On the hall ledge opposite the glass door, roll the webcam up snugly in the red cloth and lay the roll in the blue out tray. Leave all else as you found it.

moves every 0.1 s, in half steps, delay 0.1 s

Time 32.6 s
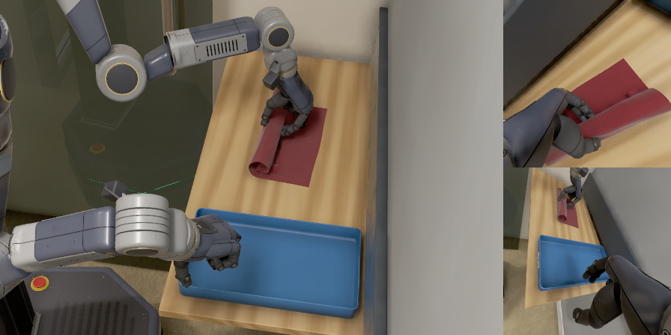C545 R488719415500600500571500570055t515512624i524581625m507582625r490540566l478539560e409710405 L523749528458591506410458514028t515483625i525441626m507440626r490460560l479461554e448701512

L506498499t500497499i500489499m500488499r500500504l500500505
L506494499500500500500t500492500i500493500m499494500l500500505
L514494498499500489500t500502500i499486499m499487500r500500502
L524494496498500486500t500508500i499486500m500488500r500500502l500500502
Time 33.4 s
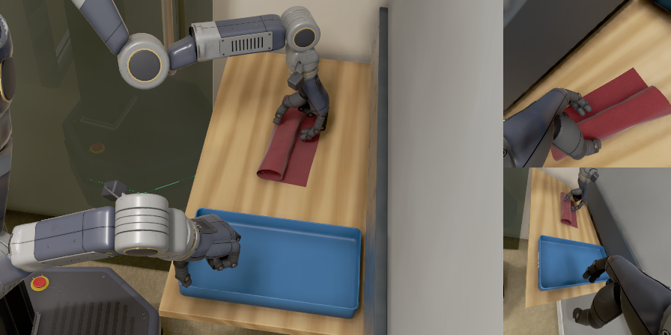C545 R488719415500600500571500570055t515512624i524581625m507582625r490540566l478539560e409710405 L531747527459591506410459514052t515486625i523420626m506419625r491460565l479461560e453698513

L459490506495500464500
L461500508493500457500t500496500i500502500m500503500
L475510506492500458500t500494500i500505500m500505500
L490516503493500464500m500505500
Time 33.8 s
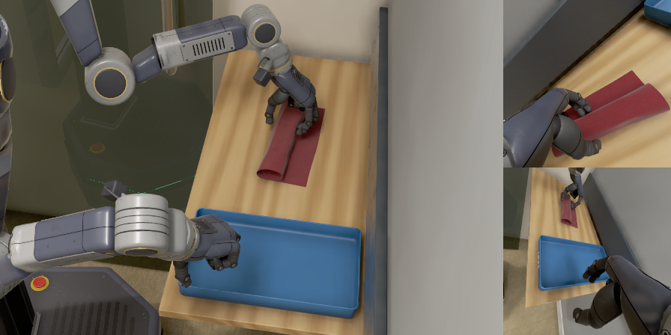C545 R488719414500600500571500570055t515512624i524581625m507582625r490540566l478539560e409710405 L526746528483599503403483515051t515486625i523420626m506420626r491460566l479461560e437707514

L499514502494500472500t500495500i500505500m500505500
L503510500498500480500t500495500i500506500m500505500
L503504500499500489500m500505500
Lt500495500i500506500m500505500
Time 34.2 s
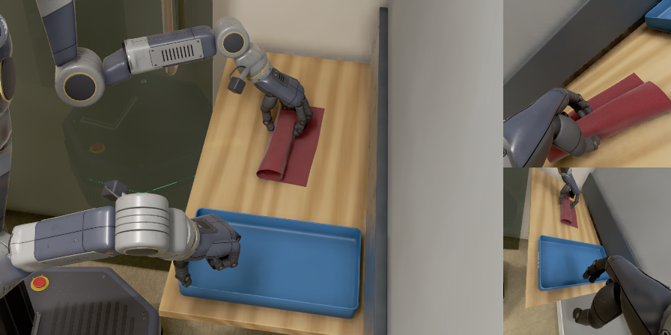C545 R488719415500600500571500570055t515512624i524581625m507582625r490540566l478539560e410710405 L526749528505600499401505515038t515479625i523426626m506426626r491460566l479461560e423712520

Lt500495500i500506500m500506500
Lt500494500i500506500
Lt500497499i500507499m500507499
Lt500497499i500508499m500502499
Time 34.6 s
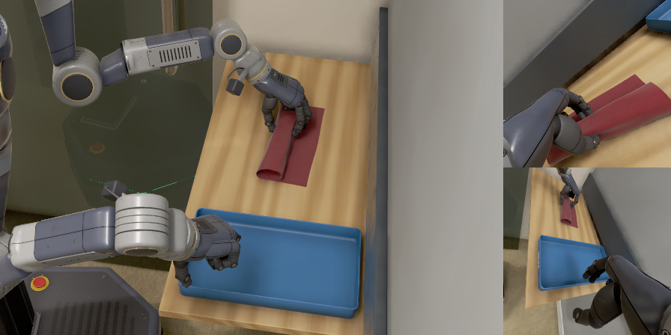C545 R488719415500600500571500570055t515512624i524581625m507582625r490540566l478539560e409710405 L526749528507600499401507515034t515479626i524431626m506430626r491460566l479461560e423712520

Lt500493499i500504499m500503499
Lt501486497i499506498m500505498r500500499l500500499
L496500502500500503500t500497499i500503499m500504499r499500500e507498491
L494498501502500517500t500496499i500503499m500502499
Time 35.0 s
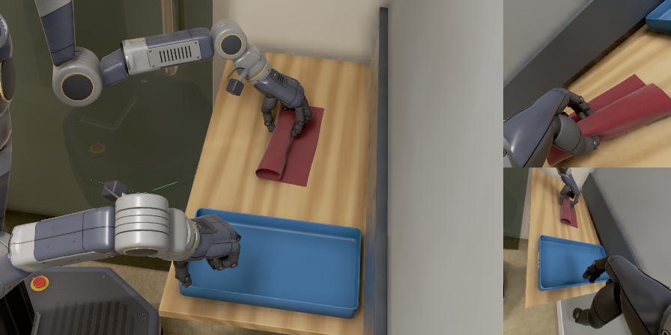C545 R488719415500600500571500570055t515512624i524581625m507582625r490540566l478539560e409710405 L526749528507600499401507515034t515480625i524432626m506430626r491460565l479461559e423712520

L493496499505500532500t501489498i499506498m500505498
L493496502507500543500t501482497i499509498m500507498r500500497l501500497
L490496503507500549500t502478495i498511497m500509497
L493498502508500552500
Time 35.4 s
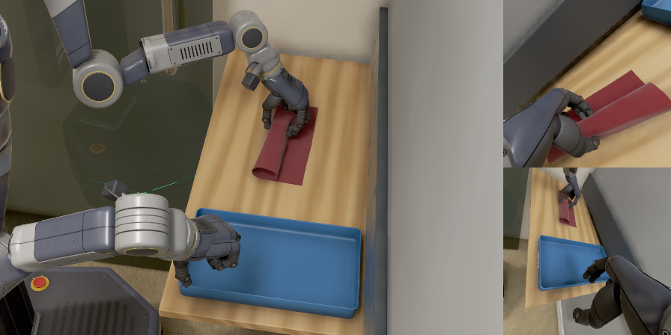C545 R488719415500600500571500570055t515512624i524581625m507582625r490540566l478539560e410710405 L524749528481598503403480515033t515480625i524433626m506431625r490460564l479461558e434708514

L496500502509500550500i498511497r500500498l500500498
L499500502508500545500t501483496i499507498m499506498r500500499l500500499
L504500501506500535500t501491498i500501499m499501499r500500502l500500502
L507498501t500503500i500491500m500491500r500500502
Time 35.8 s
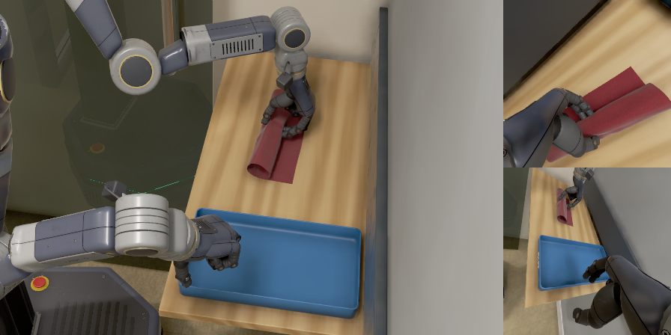C545 R488719414500600500571500570055t515512624i524581625m507582625r490540566l478539560e409710405 L523749529445583508418444513033t515479624i524431626m506431625r490460562l479461556e455696513

L508496499500500497500t500499500i500495500m500496500r500500502l500500503
L515496497t500509500i500489500m500489500r500500502
L524494496499500494500t500507500i500493500m500494500r500500502l500500502
L534494496499500489500
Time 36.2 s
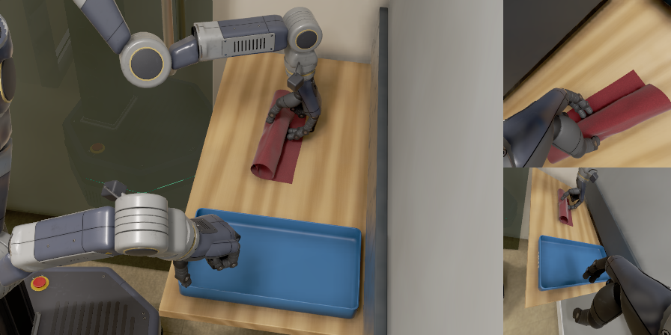C545 R488719415500600500571500570055t515512624i524581625m507582625r490540566l478539560e409710405 L527748528446584508417446513049t515485624i524421626m506421625r490460565l478461559e458694513

L534494496498500480500t500502500i500499500
L507490498495500468500
L473486502492500458500e415554485
L458492508493500454500
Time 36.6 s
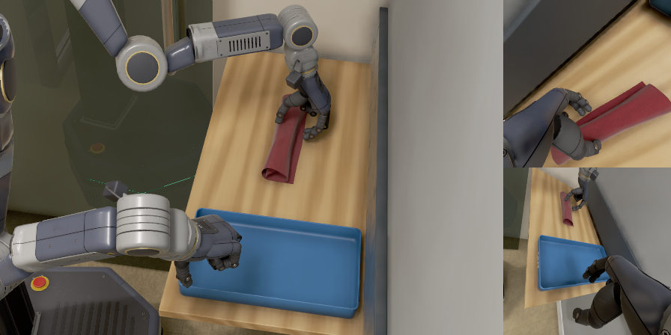C545 R488719415500600500571500570055t515512624i524581625m507582625r490540566l478539560e409710405 L530746527466594505407466514052t515487624i524420626m506420625r490460566l478461560e449700511

L461502508493500454500t500496500i500504500m500503500
L475512506492500458500t500494500i500505500m500505500
L492516504493500464500i500505500m500505500
L500514503495500474500t500496500i500506500m500505500
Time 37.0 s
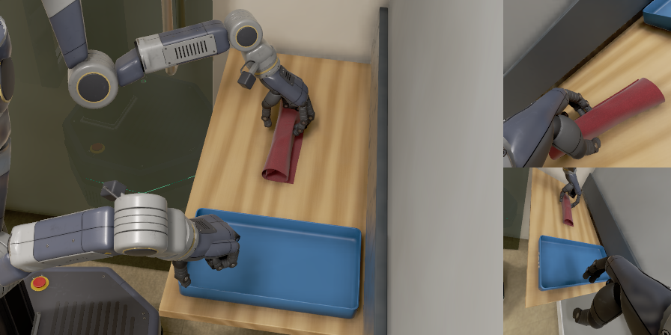C545 R488719415500600500571500570055t515512624i524581625m507582625r490540566l478539560e409710405 L525748528495600501401495515045t515483624i524424626m506423625r490460566l478461560e432709515

L502508501496500482500t500496500i500506500m500505500
L501502498t500496500i500506500m500505500
L500500500500500497500t500496500i500506500m500505500
Lt500496500i500506500m500505500
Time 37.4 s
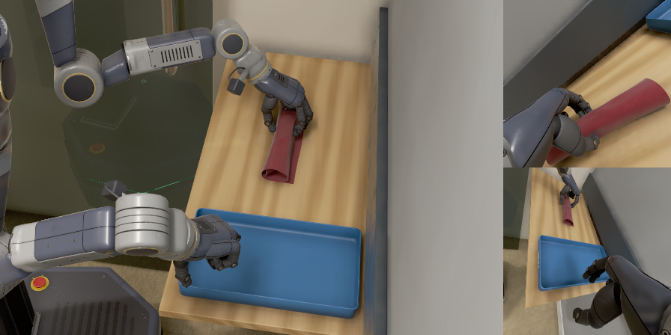C545 R488719415500600500571500570055t515512624i524581625m507582625r490540566l478539560e409710405 L527749528506600499401506515033t515478624i524431626m506429625r490460566l478461560e424711519

Lt500496500i500507500m500505500
Lt500495500i500507500m500505500
Lt500494500i499508499m500506500
Lt500498500i499510499m500506500
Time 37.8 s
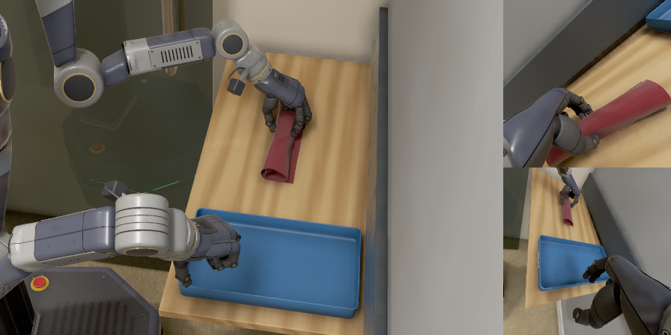C545 R488719415500600500571500570055t515512624i524581625m507582625r490540566l478539560e409710405 L527749528506600499401506515030t515479625i525434627m506433626r490460566l478461560e424711519

Li499505499m500507499
L497500500500500503500m500508499
L494500501502500517500m500508499
L490498503505500532500t501491498i499506498m500504498
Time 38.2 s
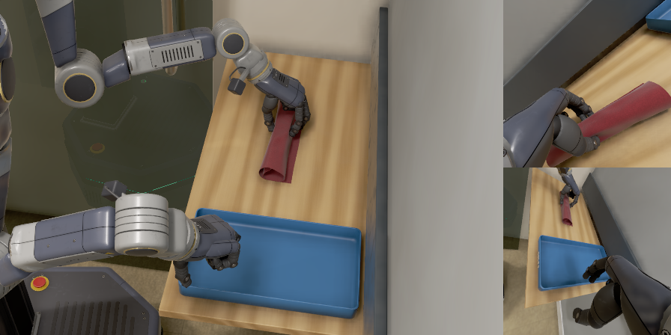C545 R488719415500600500571500570055t515512624i524581625m507582625r490540566l478539560e409710405 L526749528504600499401504515030t515481625i524437626m507436627r490460566l478461560e424711518

L490498503508500542500t501483497i499509498m499507497r500500498l501500498
L490498503507500549500t501476494i498512496m499509495r500500497
L492498501508500552500t502475494i498513496m499510495l501500497
L494500501509500550500r500500498
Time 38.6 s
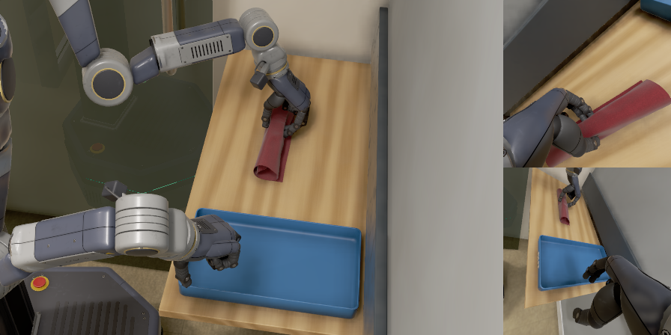C545 R488719414500600500571500570055t515512624i524581625m507582625r490540566l478539560e409710405 L523749528470595504406470515029t515481625i524438626m506437626r490460564l479461558e439706513

L502500501507500543500t501481496i499508497m500506497l500500499
L506500502505500532500t501488498i499500498m500500498r500500502l500500502
L507496501503502512500t500501499i500490499m500488499l500500502
L507494498501502496500t501496499i499494499m500495499
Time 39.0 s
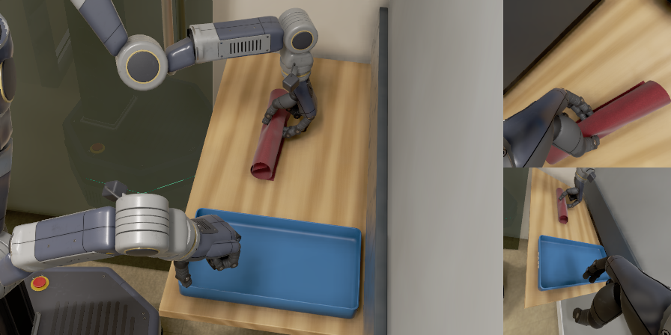C545 R488719415500600500571500570055t515512624i524581625m507582625r490540566l478539560e409710405 L523749529444583509418444513030t515479625i524435626m506434625r490460564l479461558e455696513

L515494497499500489500t500506500i499487499m500488500r500500502l500500501e503496492
L526494495497500488500t500508500i500489500m500491500l500500501
L535494494496500482500
L531494496496500476500i500497500m500497500
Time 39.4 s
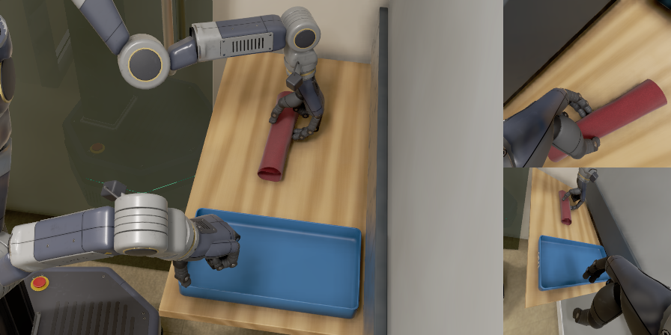C545 R488719415500600500571500570055t515512624i524581625m507582625r490540566l478539560e409710405 L528748528451587508414451514048t515484624i524421625m506421625r490460566l478461559e457695512

L500490500495500471500
L469486504495500468500
L459492506494500462500
L464502507493500457500t500495500i500504500m500504500
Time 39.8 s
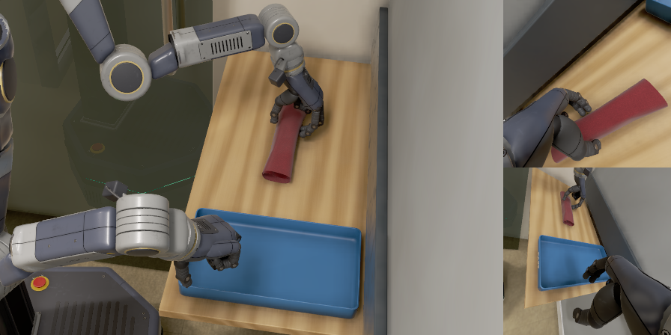C545 R488719414500600500571500570055t515512624i524581625m507582625r490540566l478539560e409710405 L528746527472596505405472515052t515486624i523420625m506420625r490460566l478461560e447701511

L478518506492500458500t500494500i500505500m500505500
L492528504493500464500
L500524503495500474500t500496500i500504500m500505500
L503514500498500483500t500497500i500504500m500505500
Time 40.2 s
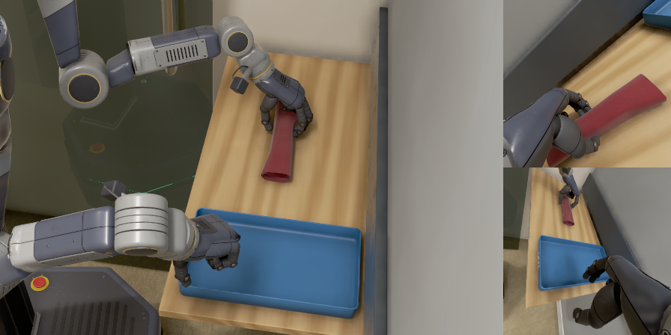C545 R488719415500600500571500570055t515512624i524581625m507582625r490540566l478539560e410710405 L526751528503600500401503516041t515481624i523425625m506425625r490460566l478461560e424711518

Lt500497500i500504500
Lt500497500i500504500m500505500
L499500502498500499500t500497500i500504500m500505500
Lt500496500i500504500
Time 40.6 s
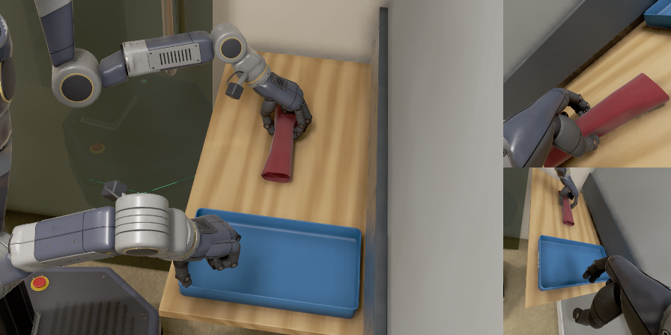C545 R488719415500600500571500570055t515512624i524581625m507582625r490540566l478539560e410710405 L526751528507600499402507516035t515479624i523429625m506429625r490460566l478461560e423712519

Lt500495500i500504500m500505500
L497500500t500499500i500505500m500506500
L497498500i500505500
L497488500i500506500m500501499
L497472500i500506500
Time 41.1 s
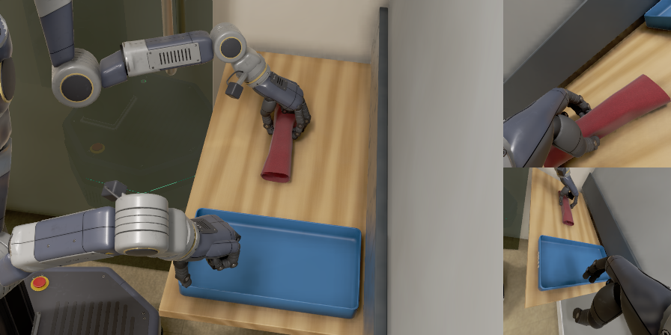C545 R488719415500600500571500570055t515512624i524581625m507582625r490540566l478539560e409710405 L526751528507600499402507516035t515481625i524432626m507432626r490460566l478461560e422712519

L498448499i500507499
L499430489500504500500i500508499
L493434457500522500500i499509499e520492480
L491452424500538500500t501492499i499506498m500502499
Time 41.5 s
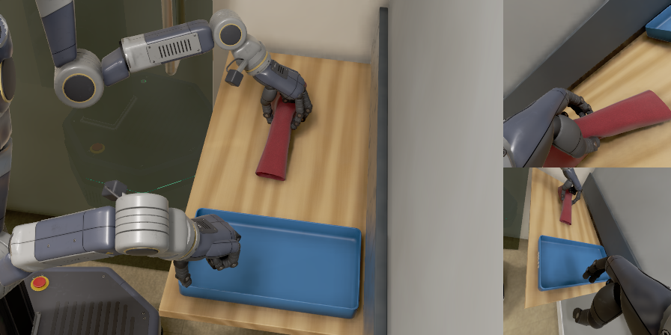C545 R488719415500600500571500570055t515512624i524581625m507582625r490540566l478539560e409710405 L526741527507600499402507517035t514483625i525434626m507431625r490460566l478461560e424711518

L488474405500546500500t502483497i498509497m499507498r500499498l500500498
L489486397500550500500t503474494i497513495m499510496r500500497l501500497
L487494396500552500500t503471493i497515495m499511496
L487494396499552502500r500500497l501499497
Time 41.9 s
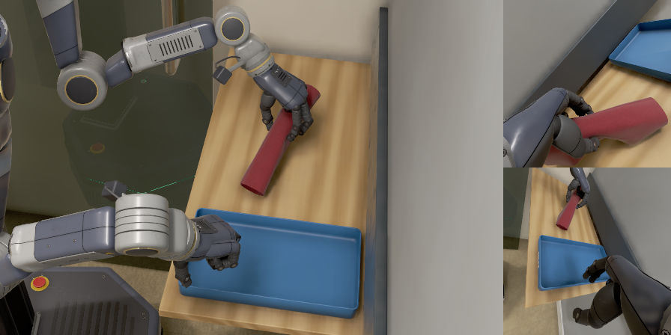C545 R488719415500600500571500570055t515512624i524581625m507582625r490540566l478539560e409710405 L524734504506600497415507553034t514482625i524435626m506433625r490460564l479461557e428710514

L487494396499552502500t503472493r500500497e527486472
L487494396498550499500l500500498e529482469
L487494396498550499500r500500497l500500498
L487492396500552500500l500500498
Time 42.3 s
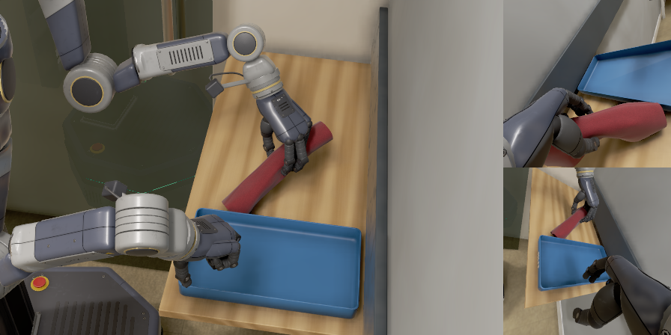C545 R488719414500600500571500570055t515512624i524581625m507582625r490540566l478539560e409710405 L521734481504600495442507581033t514482625i524435626m506433625r490460561l479460555e434706508

L487492396500552500500r500499497l500499498
L487492396499550502500l500499498
L487494399499550502500r500499498
L487494399498550499500
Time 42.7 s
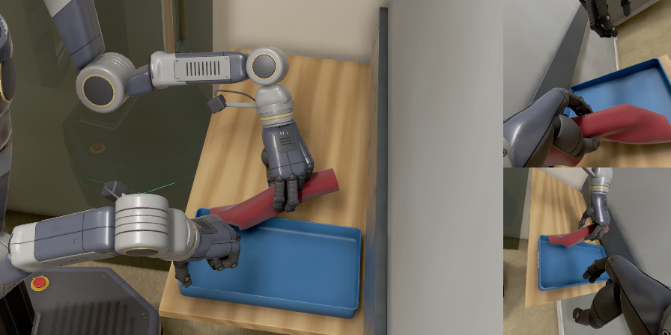C545 R488719414500600500571500570055t515512624i524581625m507582625r490540566l478539560e409710405 L519733457501600494478506597033t514482625i524435626m506433625r490459558l478459552e445699501

L488498405498548499500r499499499l500499499
L490508416498542499500
L492526448497526500500r499499499
L496540479499510502500r500498499
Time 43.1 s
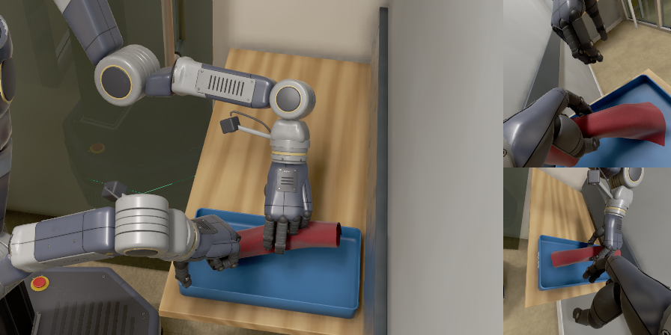C545 R488719414500600500571500570055t515512624i524581625m507582625r490540566l478539560e409710405 L517733439500600494509506599033t514482625i524435626m506433625r490458557l478458551e453690496

L497528498500502500500
hold
hold
hold
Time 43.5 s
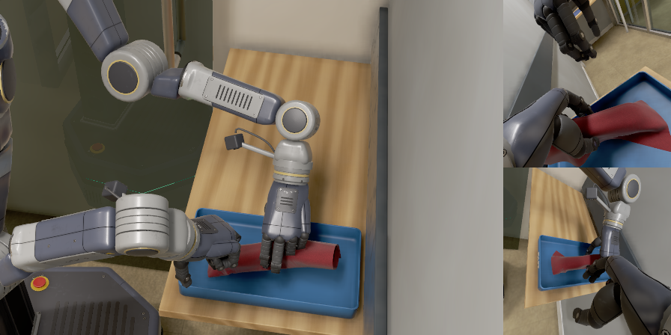C545 R488719415500600500571500570055t515512624i524581625m507582625r490540566l478539560e409710405 L517739436499600494514506599033t514482625i524435626m506433625r490457556l478458551e455688496

hold
L499498502
hold
L499504504
L501518511498500499500
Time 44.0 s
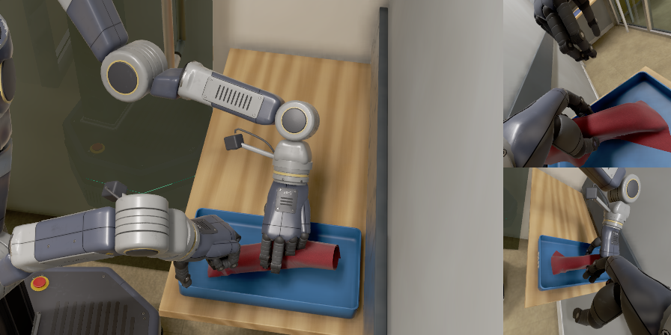C545 R488719414500600500571500570055t515512624i524581625m507582625r490540566l478539560e409710405 L517740436499600494514506599033t514482625i524435626m506433625r490457556l478458551e455688496

L505528519
L507530523
L508528526
L506524528
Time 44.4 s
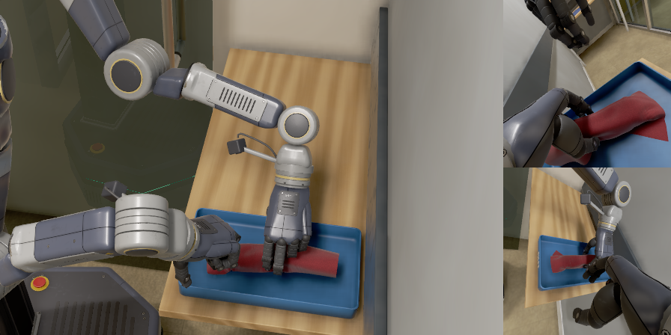C545 R488719414500600500571500570055t515512624i524581625m507582625r490540566l478539560e409710405 L518746440499600493514507599033t514482625i524434626m506433625r490457556l478458551e456689498

L505520529
L503516528
L503510522
L499506514
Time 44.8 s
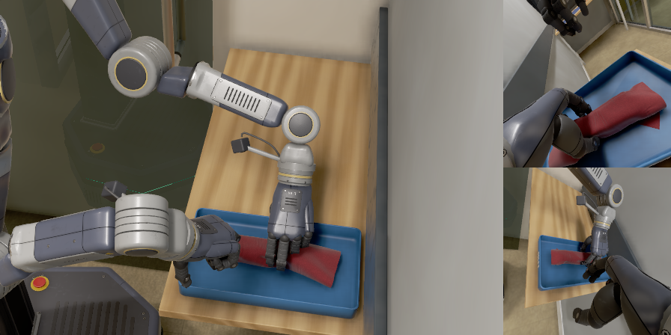C545 R488719414500600500571500570055t515512624i524581625m507582625r490540566l478539560e409710405 L520749445499600493514507599033t514482625i524434626m506433625r490457556l478458551e457689500

hold
hold
L497506510
L498506516
L498506519
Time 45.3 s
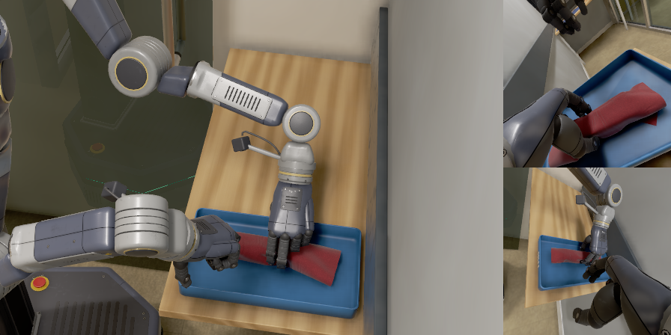C545 R488719414500600500571500570055t515512624i524581625m507582625r490540566l478539560e409710405 L520750446499600493514507599033t514481625i524434626m506433625r490457556l478458551e457690501

L498504519
L499504514t502480496i499510497m500506498r500501502l500501501
L497504510t501489498i499502498m500500499r500501504l501501502
L497502508t501505500i499487499m500488500r500504507l501502507
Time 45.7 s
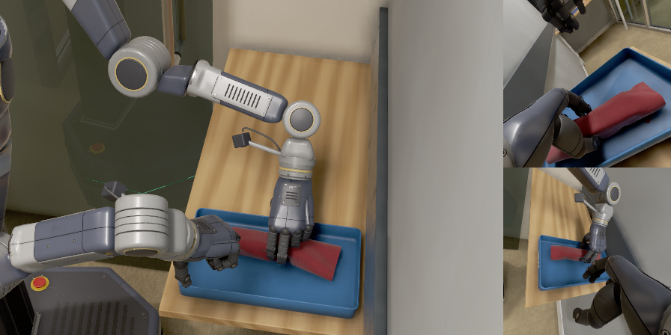C545 R488719414500600500571500570055t515512624i524581625m507582625r490540566l478539560e409710405 L520750449499600493514507599033t514481625i524433626m506432625r490457556l478458551e457691502

L497496508t501510500i499483499m500484500r500502508l500502505
L496478505t501513500i499483499m500484500l500501503e500498490
L497458500t500507500i500492500m500493500l500500502
L496432502i500499500m500499500
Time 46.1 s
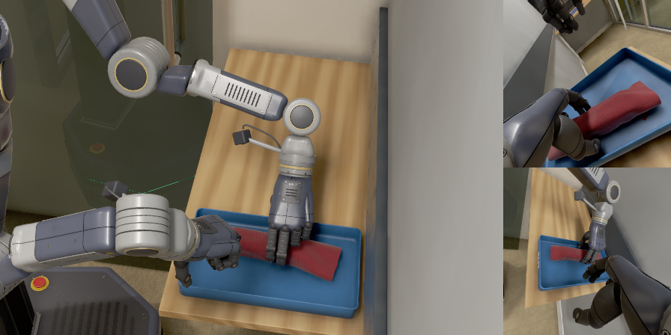C545 R488719415500600500571500570055t515512624i524581625m507582625r490540566l478539560e409710405 L520749450499600493514507599056t515488624i523417625m506417625r490460565l478461557e456691502

L495414509r500500501
L492406524t500499500l500500501
L485408542m500501500
L479414557
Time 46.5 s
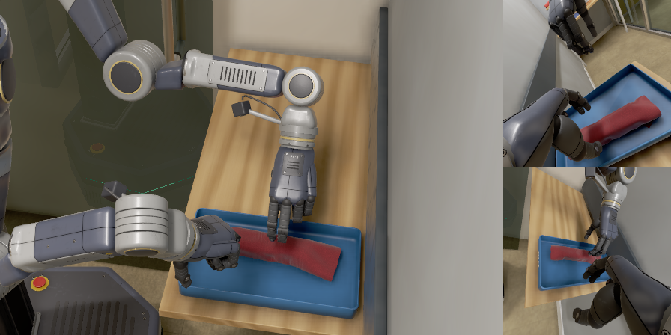C545 R488719414500600500571500570055t515512624i524581625m507582625r490540566l478539560e409710405 L520731452500600493514507599059t515490624i523416625m506416625r490460566l478460558e454691500

L478420561l501500501
L481438551
L487458536500500503500
L494478518
